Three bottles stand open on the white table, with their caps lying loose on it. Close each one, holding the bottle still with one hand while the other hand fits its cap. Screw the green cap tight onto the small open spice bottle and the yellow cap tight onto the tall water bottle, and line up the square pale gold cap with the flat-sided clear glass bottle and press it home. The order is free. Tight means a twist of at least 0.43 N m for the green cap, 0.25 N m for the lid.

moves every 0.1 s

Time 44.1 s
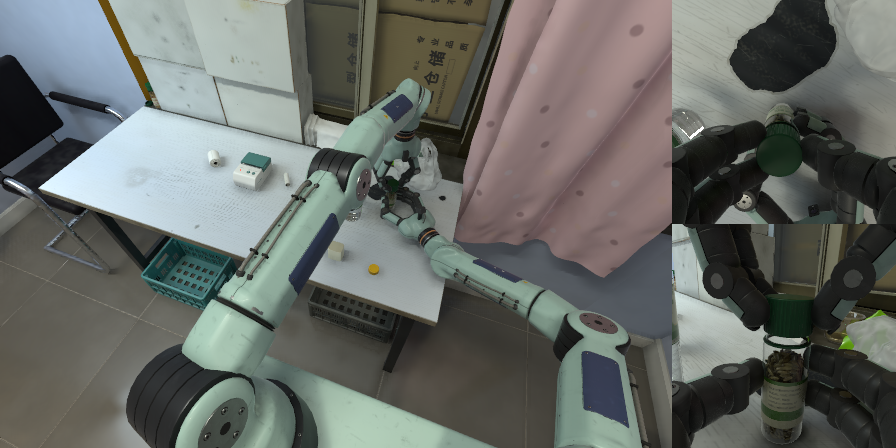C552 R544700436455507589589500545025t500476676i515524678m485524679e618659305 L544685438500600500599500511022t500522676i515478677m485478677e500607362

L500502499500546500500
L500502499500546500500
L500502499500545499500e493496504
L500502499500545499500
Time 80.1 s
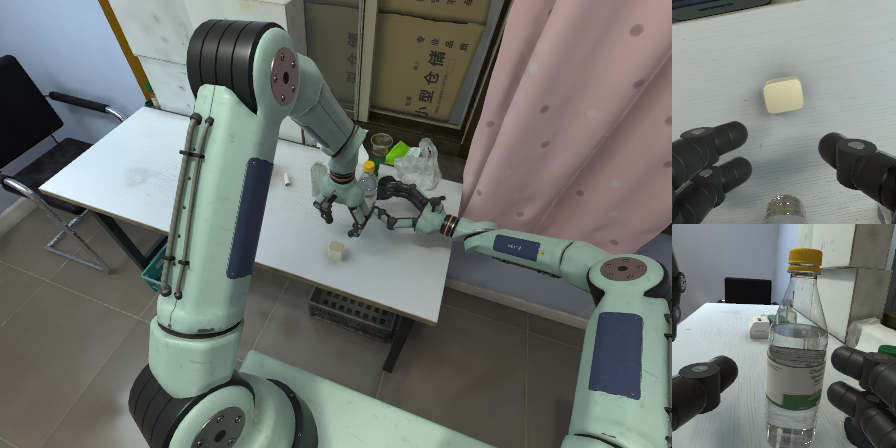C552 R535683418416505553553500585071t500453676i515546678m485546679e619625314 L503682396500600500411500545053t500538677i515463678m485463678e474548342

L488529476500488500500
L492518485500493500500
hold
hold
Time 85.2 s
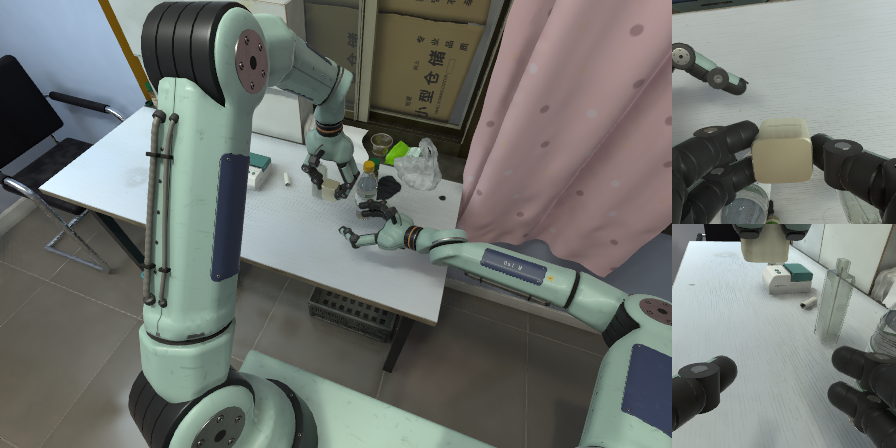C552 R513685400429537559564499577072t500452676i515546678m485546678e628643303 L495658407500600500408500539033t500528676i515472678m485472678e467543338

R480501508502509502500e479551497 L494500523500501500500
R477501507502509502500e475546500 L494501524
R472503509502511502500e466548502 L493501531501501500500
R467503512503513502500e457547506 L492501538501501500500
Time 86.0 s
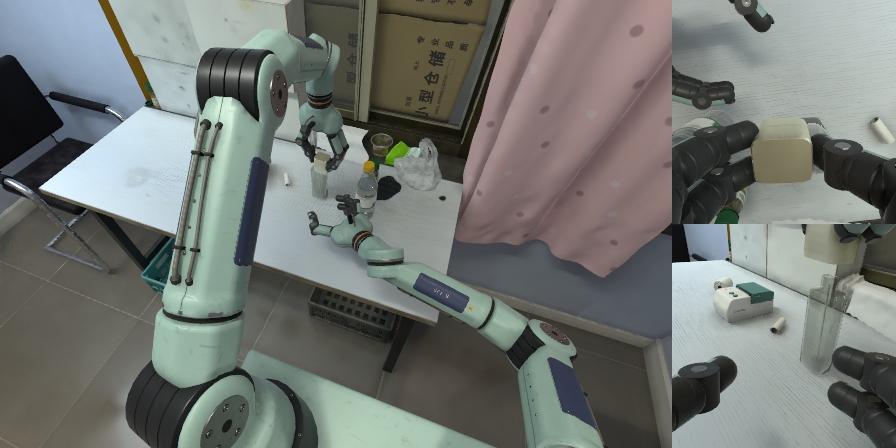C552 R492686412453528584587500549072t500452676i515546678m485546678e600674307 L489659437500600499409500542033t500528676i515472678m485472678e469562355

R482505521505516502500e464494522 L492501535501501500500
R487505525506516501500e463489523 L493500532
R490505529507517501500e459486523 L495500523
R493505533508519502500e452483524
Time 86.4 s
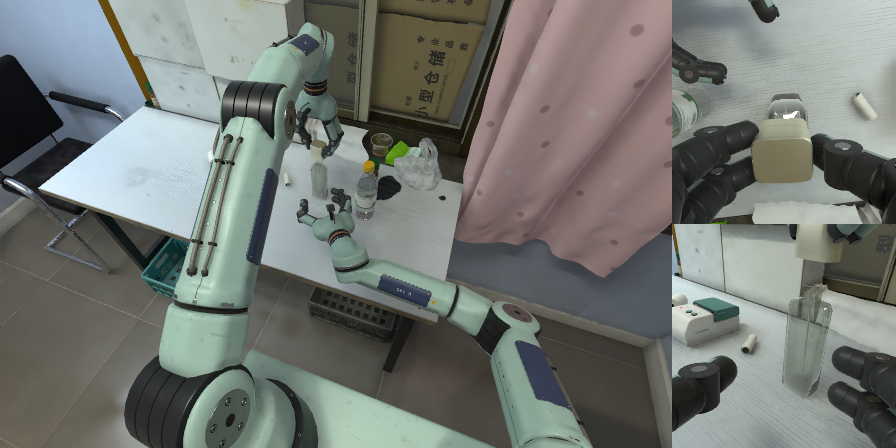C552 R487688423473520594596499527072t500452676i515546678m485546678e584670316 L486659450500600499409500543033t500528676i515472678m485472678e470578363

R495505531508519502500e450482521
R496503526507516501500e453483516
R497502517504510500500e467488510
R498501508e484494505
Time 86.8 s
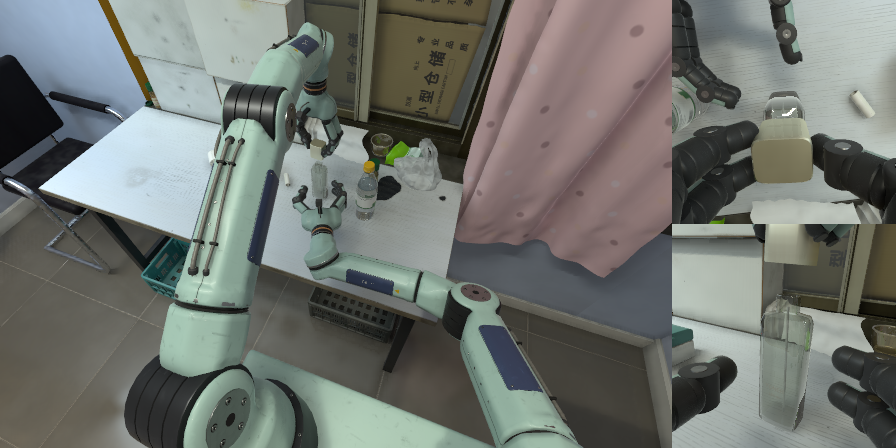C552 R487689434494510599600500506072t500452676i515546678m485546678e567664323 L486659450500600500409500543033t500528676i515472678m485472678e470578364

R499501501500501500500e495498502
hold
L500500500
hold
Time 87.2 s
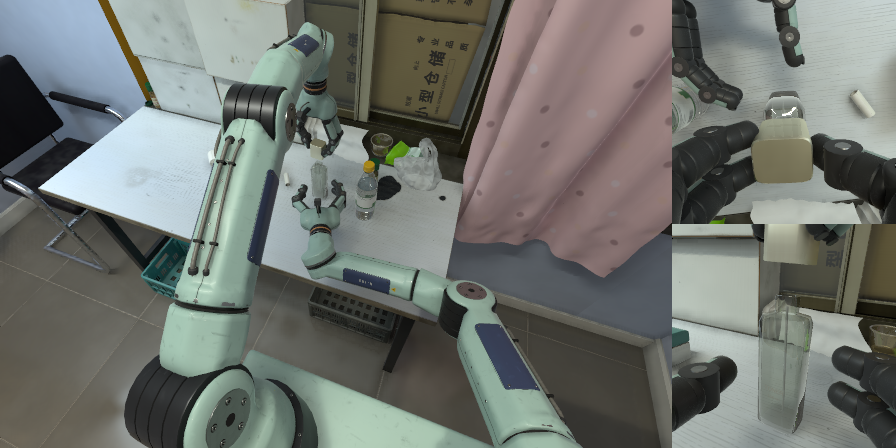C552 R486689434495510599600500505072t500452676i515546678m485546678e566663323 L486659450500600500409500543033t500528676i515472678m485472678e470578364

R500500500
R500502507
R499505518e487484508
R498506525e481477511
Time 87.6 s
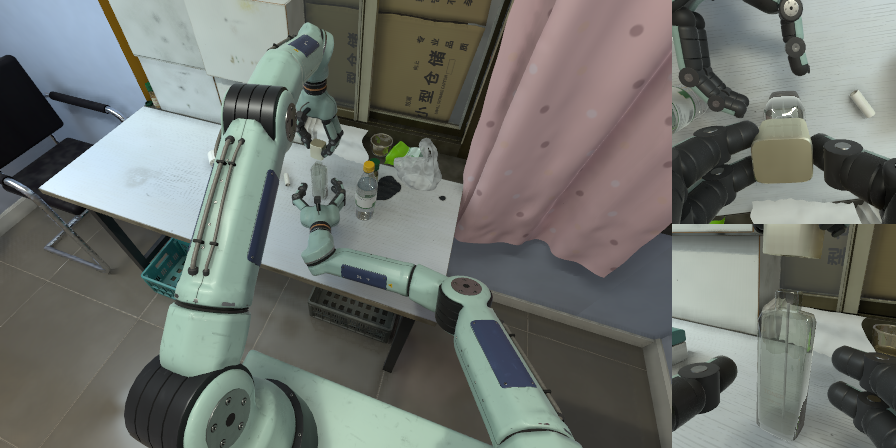C552 R486691439495510599600500505072t500452676i515546678m485546678e563661325 L486659450500600500409500543033t500528676i515472678m485472678e470578364

R499504526e479477510
R500504521e482482507
R500502516e485486505
R499501510e490492503
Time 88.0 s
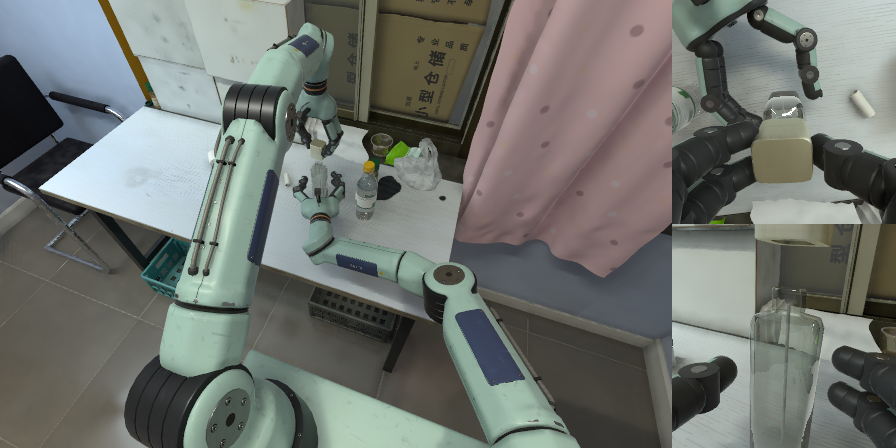C552 R486692447495510599600500505072t500452676i515546678m485546678e555653328 L486659450500600500409500543033t500528676i515472678m485472678e470578364

hold
Lt500470488m500526490
hold
Rt500504500i500496500m500496500
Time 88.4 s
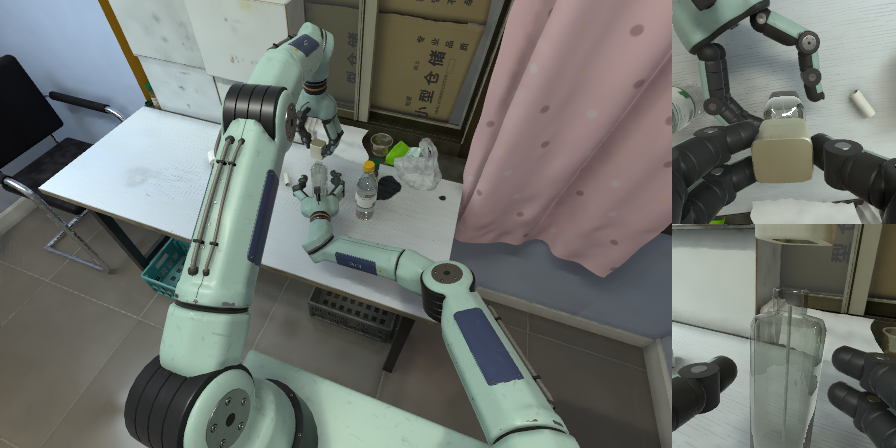C552 R485692448495510599600500505072t500452676i515546678m485546678e554652328 L486659450500600500410500543033t500528676i515472678m485472678e470578364

R500500500t500507500i500493500m500493500
Rt500510500i500490500m500490500
Rt500511500i500489500m500489500
Rt500511500i500488500m500488500
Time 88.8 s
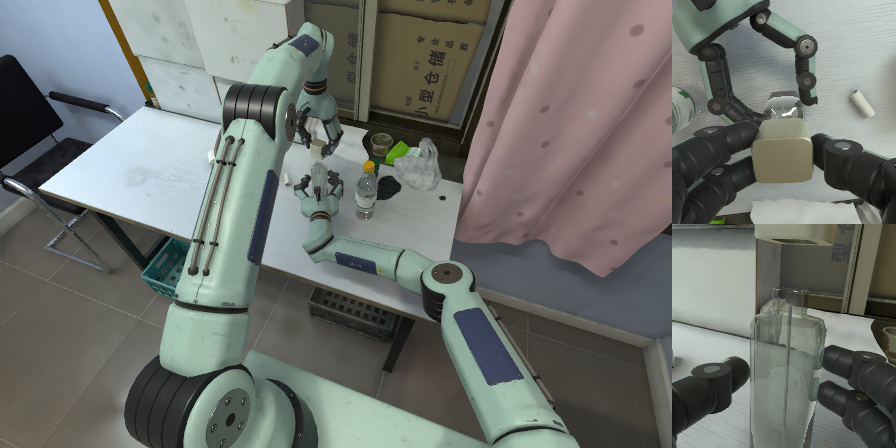C552 R485692448495510599600500505049t500464677i515535678m485536678e554652328 L486659450500600500409500543033t500528676i515472678m485472678e470578364

Rt500501500i500499500m500499500
Rt500509497i500494498m500494498
Rt500521493i500486496m500485496
Rt500531488i500477493m500477493
Rm500477493
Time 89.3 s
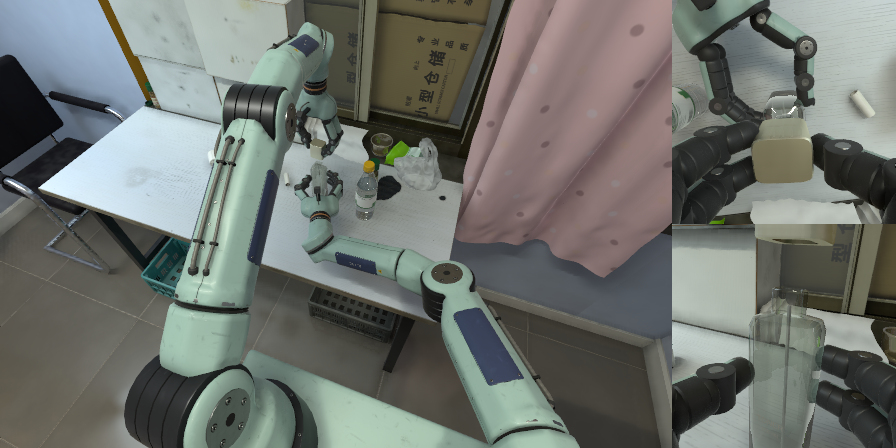C552 R485692448495511599600500505045t500466676i515533678m485534678e554652328 L486659450500600500409500543033t500528676i515472678m485472678e470578364

Rt500531489i500475493m500475493
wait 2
L500507499
L499513499
L499516499
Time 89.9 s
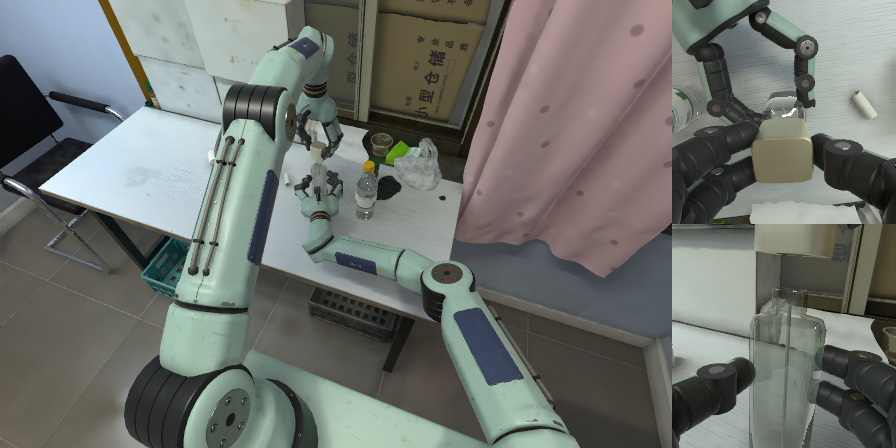C552 R485692448495511599600500505044t500466676i515533678m485533678e554652328 L486662450500600500409500543033t500528676i515472678m485472678e470578364

L500513500
L500509499
L500506500
L500504500
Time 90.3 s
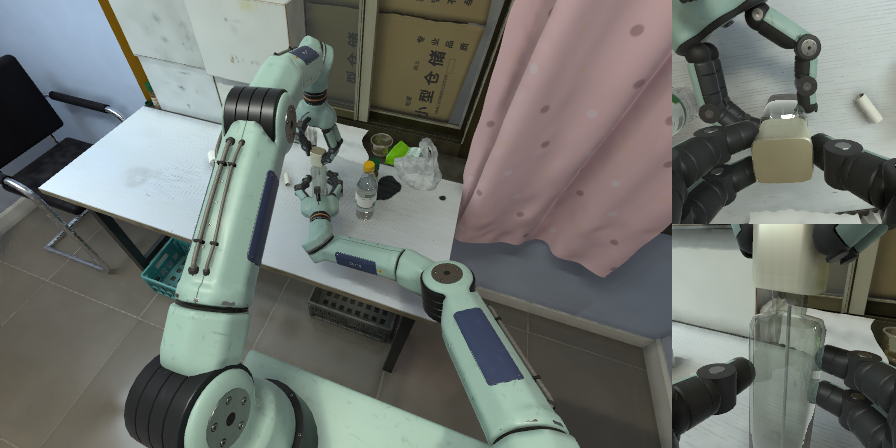C552 R485692448495511599600500505044t500466676i515533678m485533678e554652328 L485666450500600500409500543033t500528676i515472678m485472678e469579364

L500503500
hold
hold
hold
L501504500
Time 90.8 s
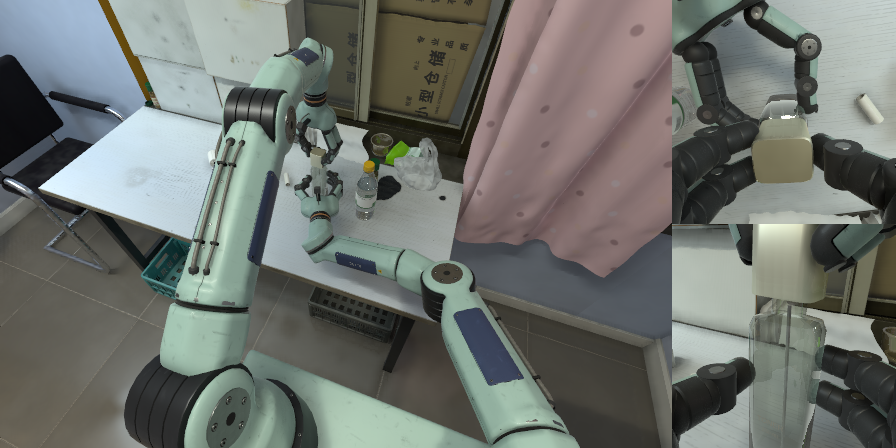C552 R485692448495511599600500505044t500466676i515533678m485533678e554652328 L485667450500600500409500542033t500528676i515472678m485472678e469580364

L501509500
L500511499
L500509499
L500509499
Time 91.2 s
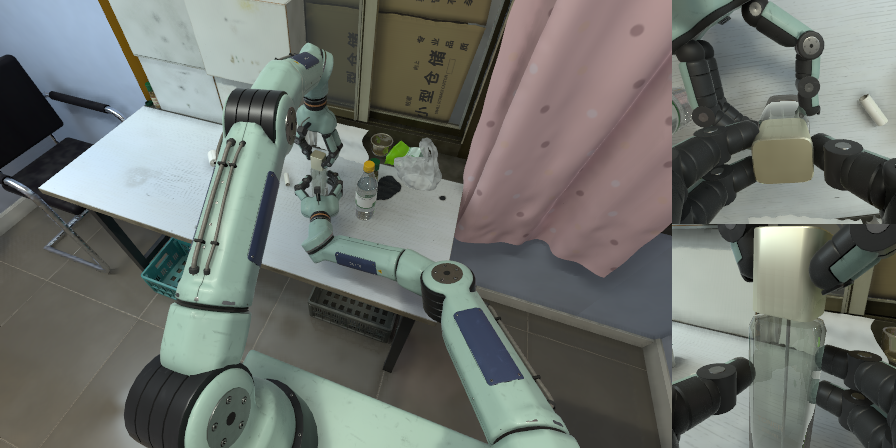C552 R485692448495511599600500505044t500466676i515533678m485533678e554652328 L486670450500600500409500543033t500528676i515472678m485472678e469580365

L500512500
hold
Lt500469487i500524492m500524492
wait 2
L500507499
L500504499
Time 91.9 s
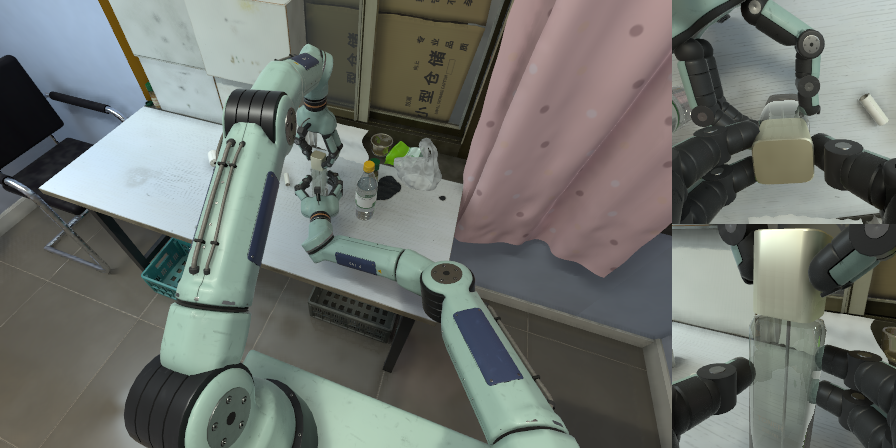C552 R485692449495510599600500505044t500467676i515533678m485533678e554652328 L486670451500600501409500542033t500528676i515472677m485472678e469581365

L500501499
L500498499
L500497500
L500498500
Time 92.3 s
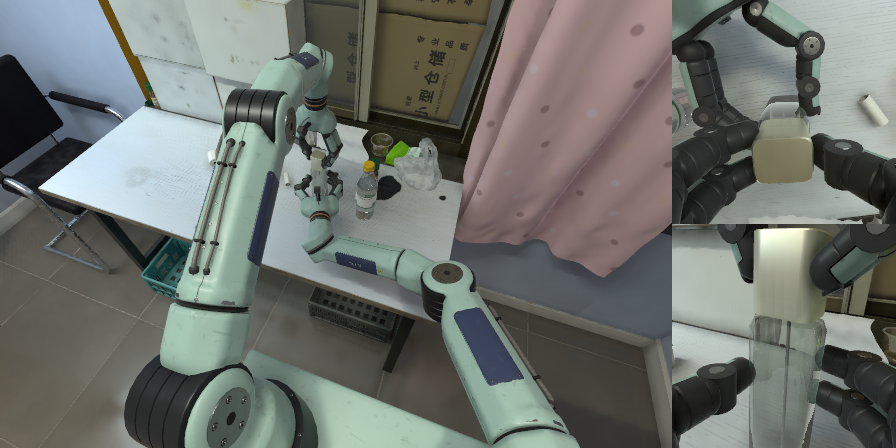C552 R485692448495510599600500505044t500466676i515533678m485533678e554652328 L486670450500600500409500543033t500528676i515472678m485472678e469581365

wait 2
Rt500516496i500487497m500487497 Lt500484494i500513496m500513496
Rt500499500i500499500m500499500 Lt500499500i500501500m500501500
Ri500501500m500501500 Lt500501500i500499500m500499500
hold
Rt500501500i500501500m500501500 Lt500500499i500499500m500499500
Rt500500499i500501500m500501500
Rt500496500i500505500m500505500 Lt500504500i500495500m500496500
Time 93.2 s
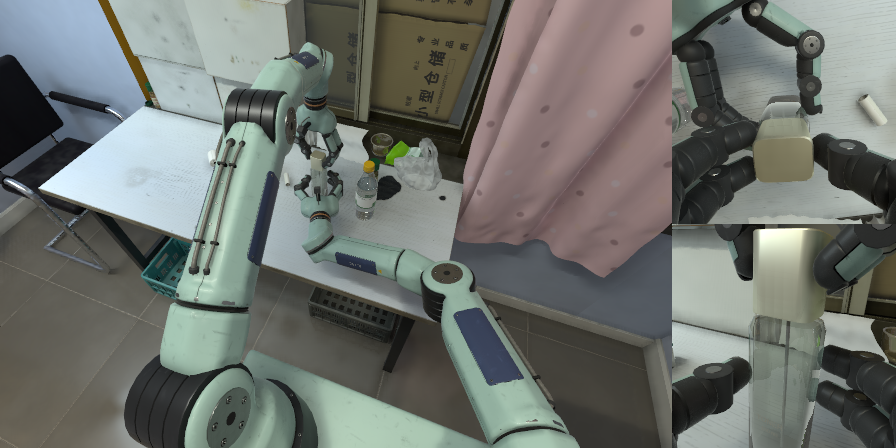C552 R485692448495510599600500505050t500464676i515535678m485536678e554652328 L485670450500600500409500543039t500531676i515470678m485470678e469580365

Rt500491500i500510500m500509500 Lt500509500i500492500m500492500
Rt500490501 Li500494500m500493500
Rt500494501 Lt500504501m500496500
Ri500502500 Li500499500
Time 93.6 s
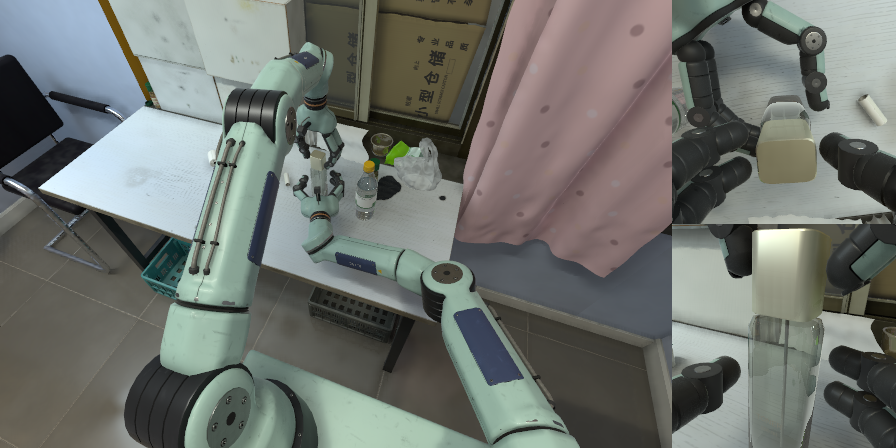C552 R485692448495511599600500505068t500454677i515545678m485544678e554652328 L485669450500600500409500543054t500539677i515463678m485463678e469580365

hold
Rm500501500
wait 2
R501498486e510493503 L500488500
R502495473e520485505 L500475498
R502486465e522475508 L499465491
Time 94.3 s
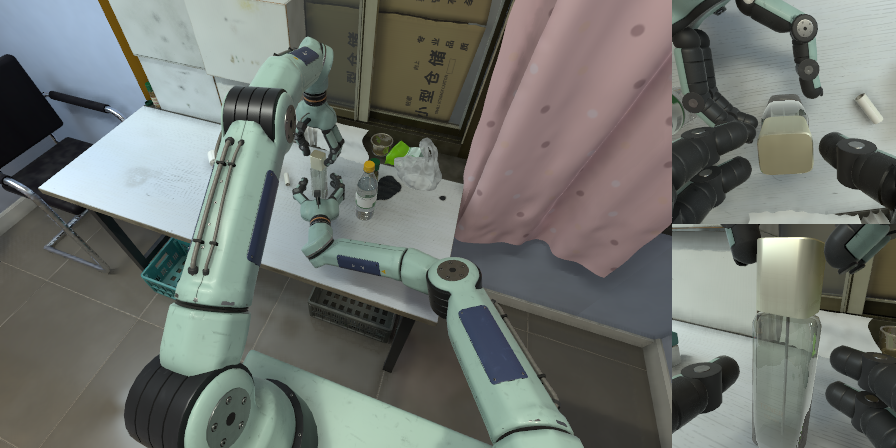C552 R486691444495511599600500505069t500454677i515545678m485545678e558649329 L485667450500600500409500542054t500539677i515463678m485463678e469578364

R502477466e522472507 L497464482
R501463474e520472506 L495467473
R502454483 L494471466
R501455490 L495476468
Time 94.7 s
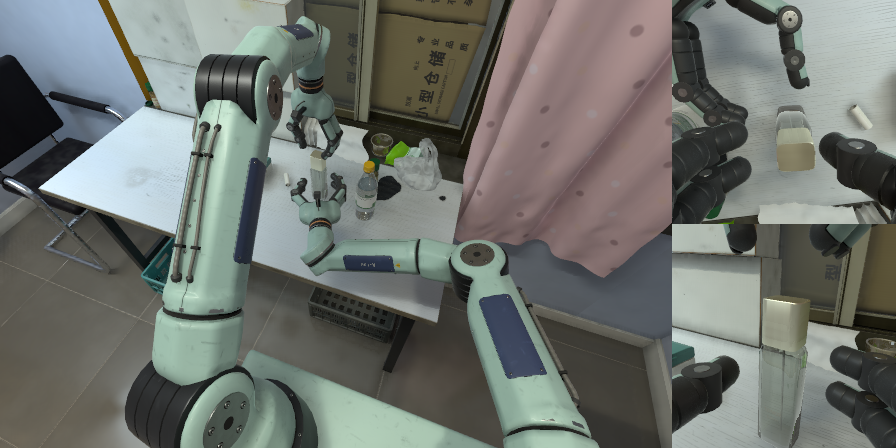C552 R486677432495510599600500505069t500454677i515545678m485545678e567638332 L484651440500600501410500543054t500539677i515463678m485463678e466561355

R500464493 L495482475
R500480496 L497490486
R501493499
hold
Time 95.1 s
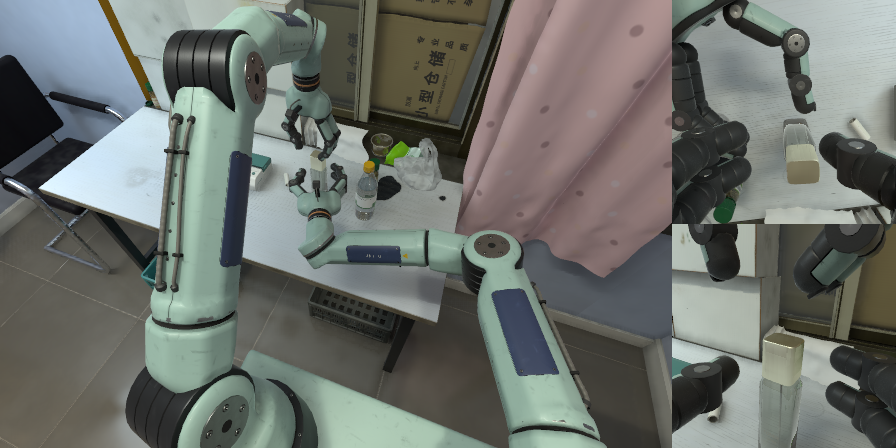C552 R486668429495511599600500505069t500454677i515545678m485545678e570633333 L482646433500600501410500543054t500539677i515463678m485463678e463553349

hold
hold
hold
hold
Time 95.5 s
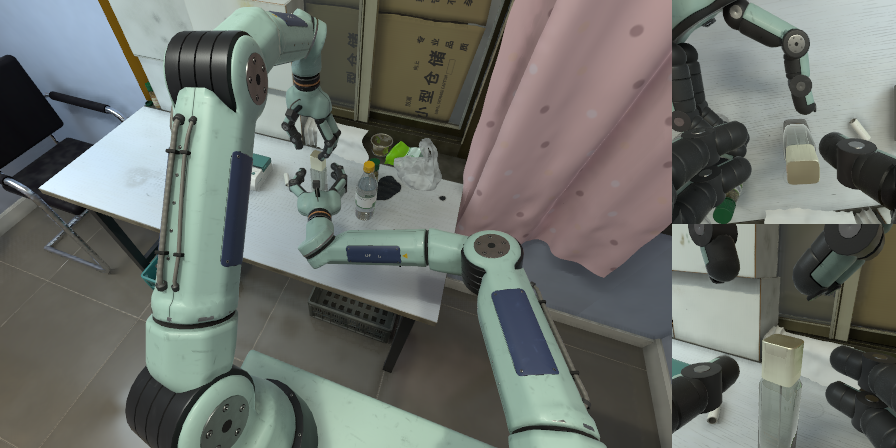C552 R486667430495511599600500505069t500454677i515545678m485545678e570633332 L482646433500600500409500543054t500539677i515463678m485463678e464553349

hold
hold
hold
hold
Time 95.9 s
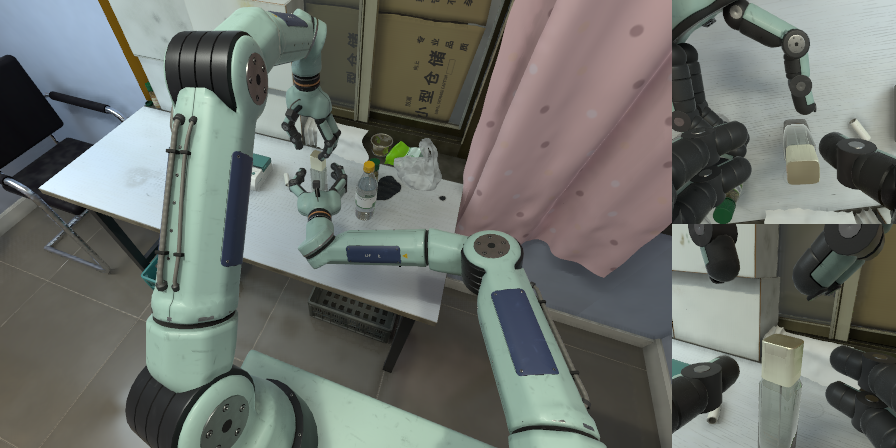C552 R486667430495510599600500505069t500454677i515545678m485545678e570633332 L482646433500600500409500543054t500539677i515463678m485463678e464553349

done
